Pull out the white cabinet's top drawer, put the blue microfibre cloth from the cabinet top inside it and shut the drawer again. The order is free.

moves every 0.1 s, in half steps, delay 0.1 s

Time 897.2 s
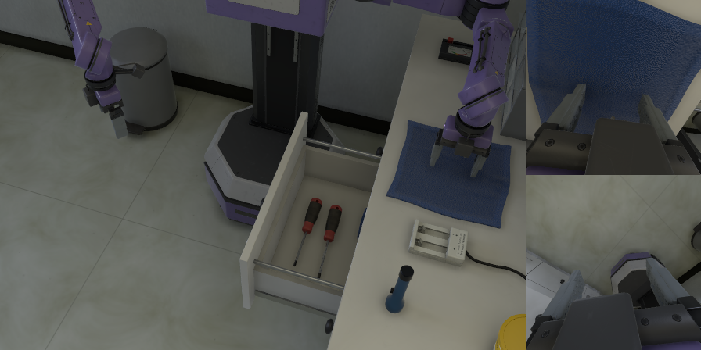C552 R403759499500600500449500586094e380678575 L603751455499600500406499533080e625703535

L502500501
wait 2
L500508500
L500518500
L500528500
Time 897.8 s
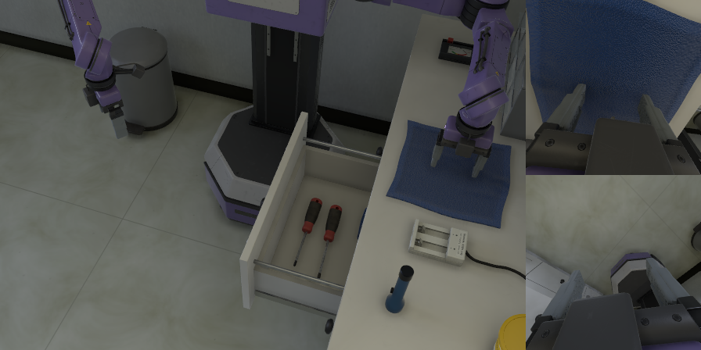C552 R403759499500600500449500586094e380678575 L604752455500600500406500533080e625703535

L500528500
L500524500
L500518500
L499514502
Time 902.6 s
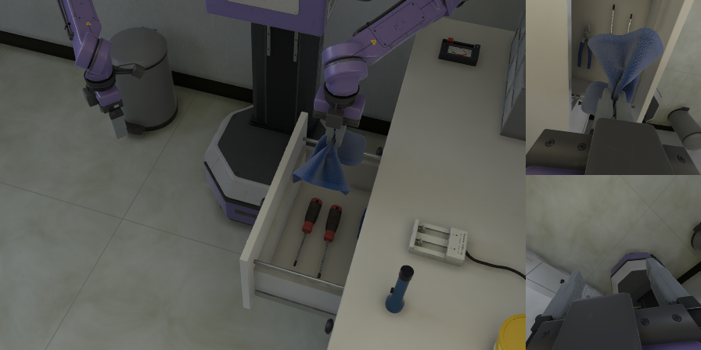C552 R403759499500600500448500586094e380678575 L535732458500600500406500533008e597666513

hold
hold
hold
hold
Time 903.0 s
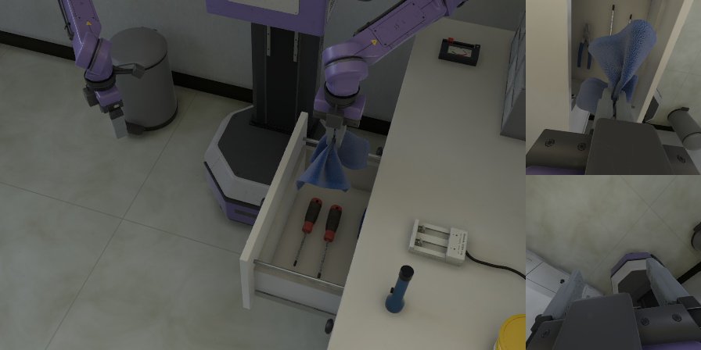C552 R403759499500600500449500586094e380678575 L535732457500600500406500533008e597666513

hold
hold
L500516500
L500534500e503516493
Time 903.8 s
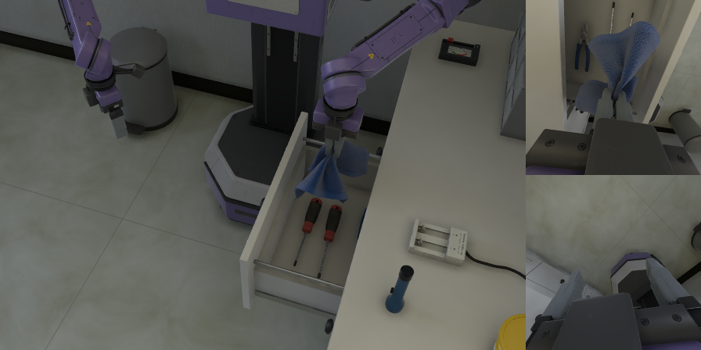C552 R403759499500600500449500586094e380678575 L535745457500600500405500533008e597671510

L499610502e492536477
L499610502e491544475
L500610500
L500612500
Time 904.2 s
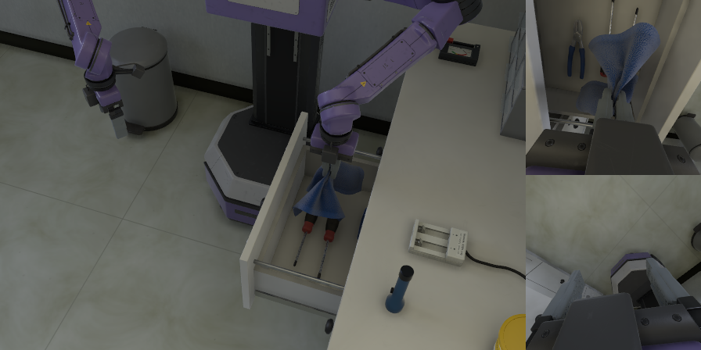C552 R403759499500600500449500586094e380678575 L535762458500600500406500533008e596676507

L502612501
L502610501
L500606500e477546476
L500598500
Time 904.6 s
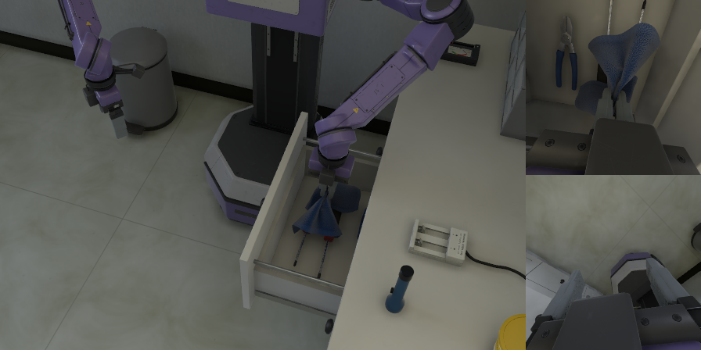C552 R403759499500600500449500586094e380678575 L535784458500600500406500533008e591684501

L500580500
L500558500500500500540
L500534500500500500540
L502516501500500500540
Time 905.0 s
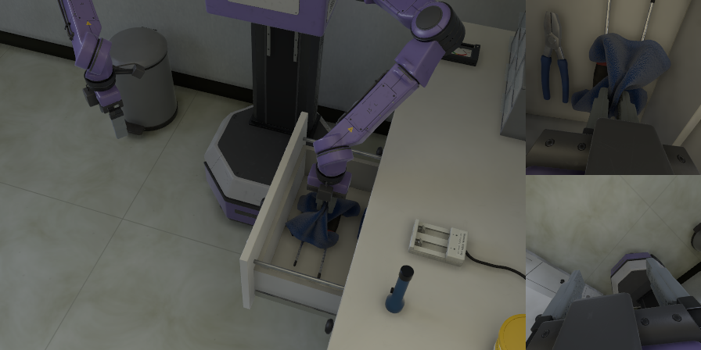C552 R403759499500600500449500586094e380678575 L535795458500600500406500533048e588690498

L500504500499500502522
hold
hold
hold
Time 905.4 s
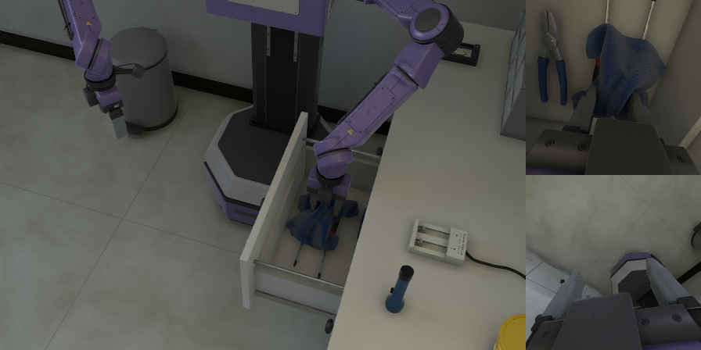C552 R403759499500600500449500586094e380678575 L535796458500600500406500533048e588690498

hold
hold
hold
hold
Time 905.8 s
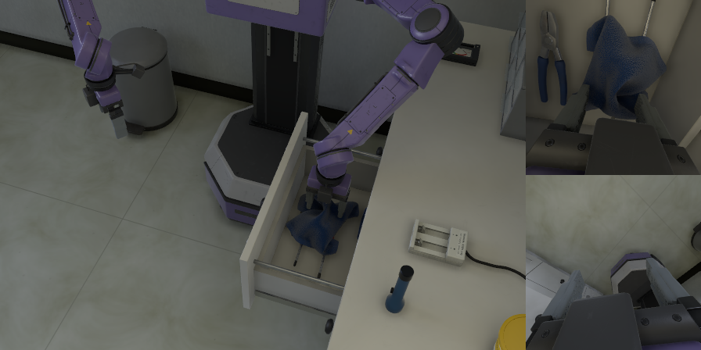C552 R403759499500600500449500586094e380678575 L535796458500600500406500533070e588690498

hold
L500482500
L499460502
L497426501e520470514
L495400502e526460521
L493380501e526452526
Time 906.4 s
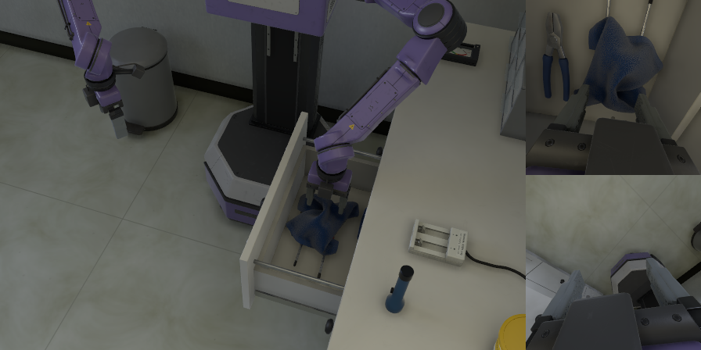C552 R403759499500600500449500586094e380678575 L535788458500600500406500533070e591685501

L490372503501500498500e520450525
L483370506500500496500e508446523
L472374510497500490460e489440517
L449394519493500480460e449430503
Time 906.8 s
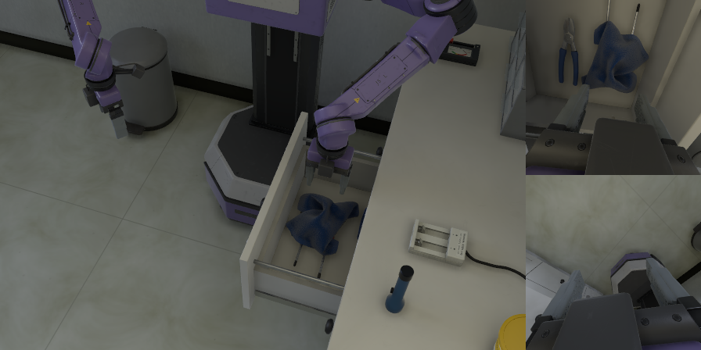C552 R403759499500600500449500586094e380678575 L533766458501600499406501533070e593676505

L429416526491500468460e407426491
L412446532488500461500e369430482
L405470533487500458500e347442484
L403486532485500457500e333458491
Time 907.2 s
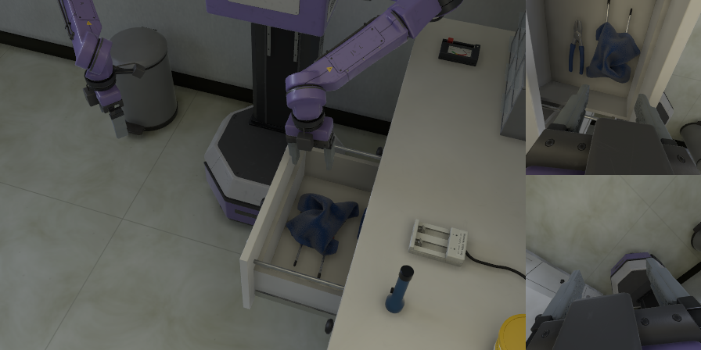C552 R403759499500600500449500586094e380678575 L521753463519598494407520532061e574664503

L406494531485500457460e329476503
L413508530485500457470e328496509
L420526528485502457500e334518516
L439558523484502459500e348546513
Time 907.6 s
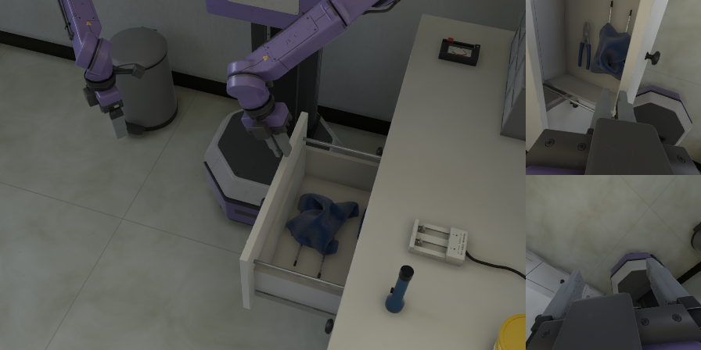C552 R403759499500600500449500586094e380678575 L506752467541590487415543529000e552661503

L459586516487502462500e367572509
L482604508488500470500e397584504
L497604501491500475500e424586502
L517584494492500482500
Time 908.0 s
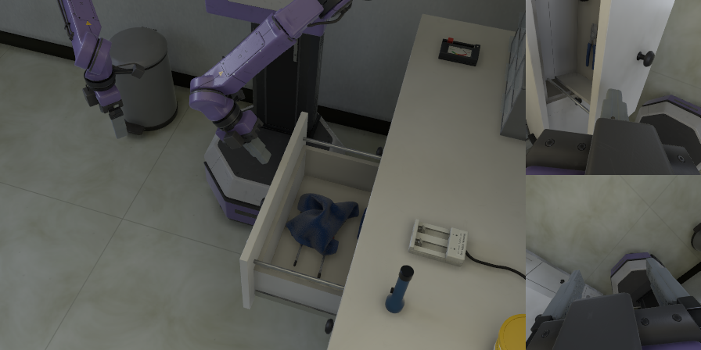C552 R403759499500600500449500586094e380678575 L498767470562576479428565525000e525675505

L535558488496502490500
L550532483
L562514480
L578504473500500500500e554482478
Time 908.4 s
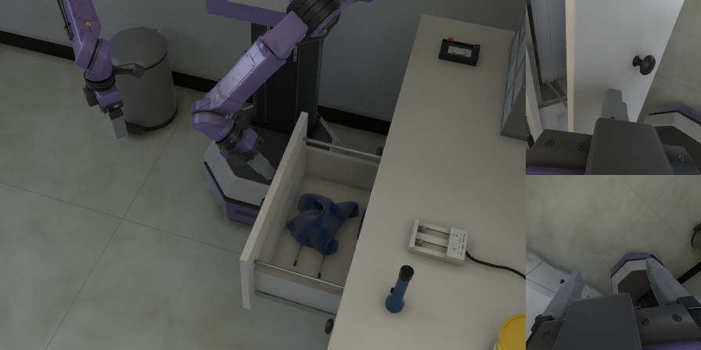C552 R403759499500600500449500586094e380678575 L504777468567571477433571523000e525679503

L600500465e566480475
L618500459e577478475
L625500455e584478478
L626500455e587480481
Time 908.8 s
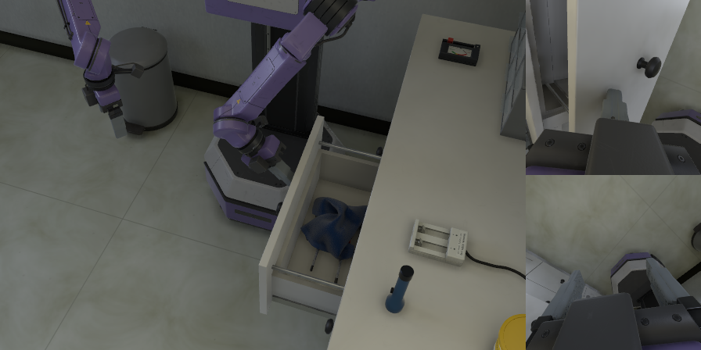C552 R403759499500600500449500586094e380678575 L519777463566571477433570523000e537676499

L626500455e586484485
L626500455e584486489
L623500457e583490492
L610500462e573496495
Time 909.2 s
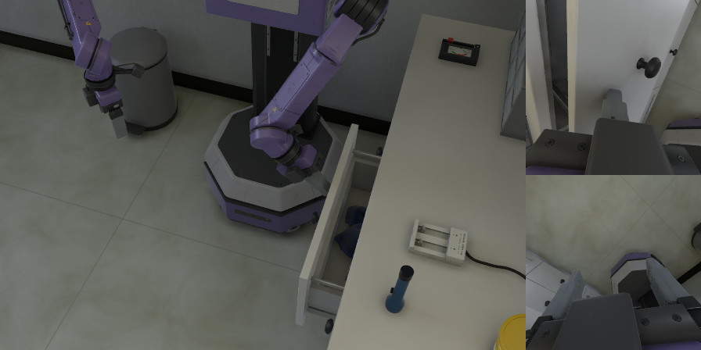C552 R403759499500600500448500586094e380678575 L540777456566571477433570523000e552673497

L592500470e561496499
L569500478e545498501
L552500484e534500501
L542500487
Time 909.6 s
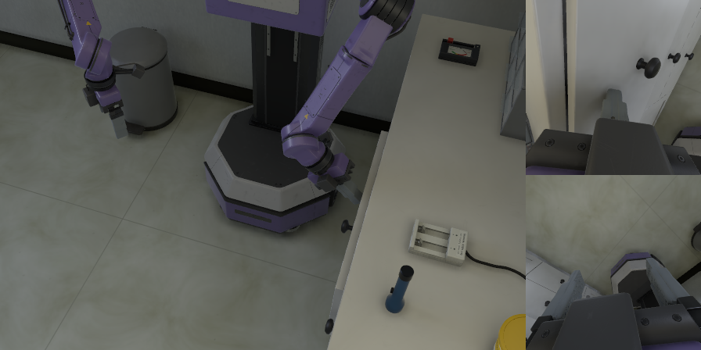C552 R403759499500600500449500586094e380678575 L554777451566571477433570524000e559673497

L535500488
L522500494
L508498497
L493494501
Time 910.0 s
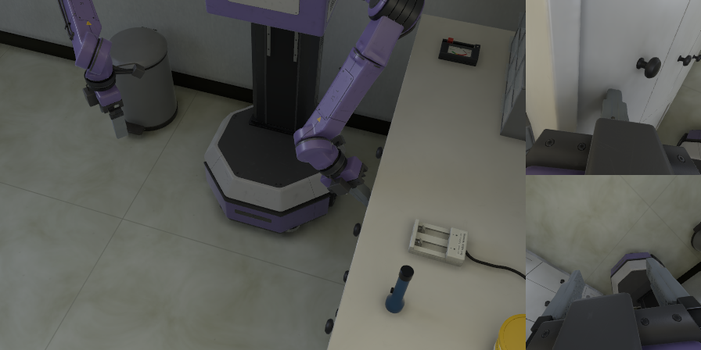C552 R403759499500600500449500586094e380678575 L560777449566571477433570524000e563673497

L480490507
L455484514
L435478522498500499540e464488505
L425474526498500499540e459488505
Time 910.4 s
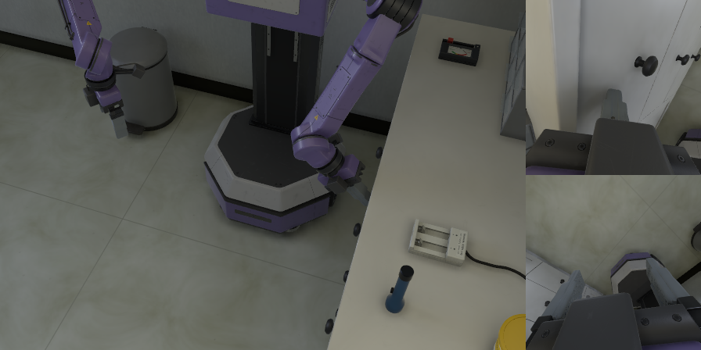C552 R403759499500600500448500586094e380678575 L556775450567571477433571523000e559671498

L427476527500500500540
L440480521500500500540
L455486516502500501540
L475492509500500500521
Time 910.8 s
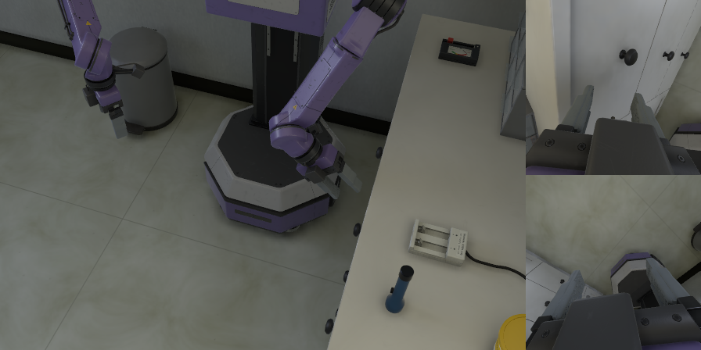C552 R403759499500600500449500586094e380678575 L544771454567571477433571523083e553669499

hold
L497500501500500500500
hold
hold
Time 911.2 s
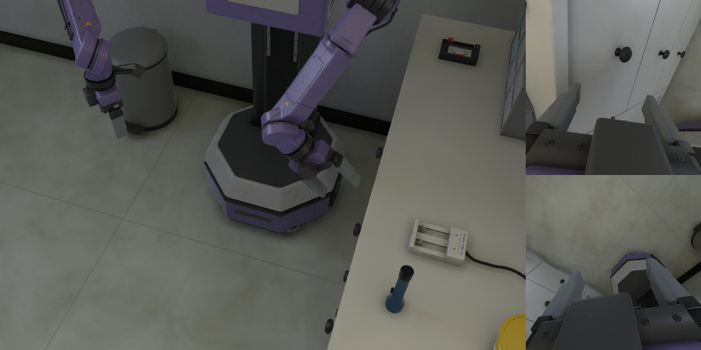C552 R403759499500600500449500586094e380678575 L542770455567571477433571523094e552669499

hold
hold
hold
hold
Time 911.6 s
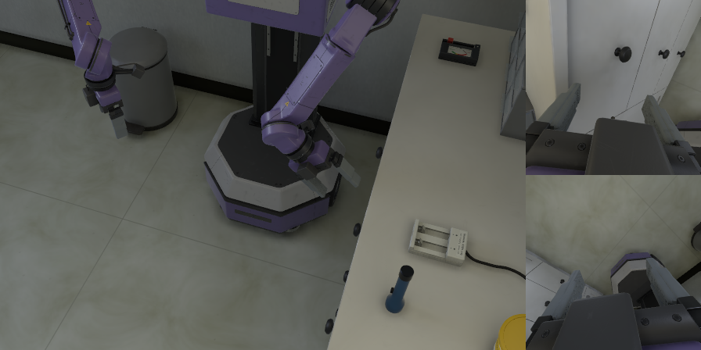C552 R403759499500600500449500586094e380678575 L542770455567571477433571523094e552669499

hold
hold
hold
hold
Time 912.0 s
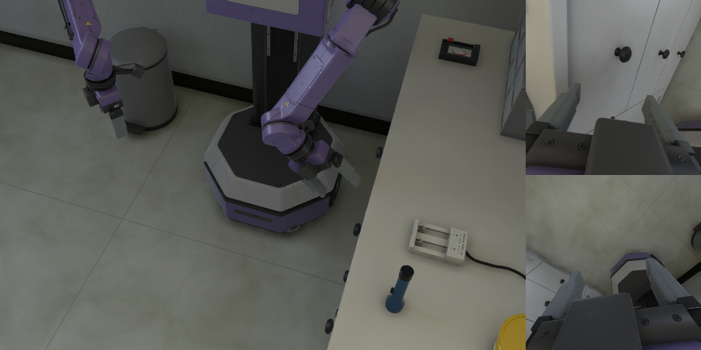C552 R403759499500600500449500586094e380678575 L542771455567571477433571523094e552669499

done
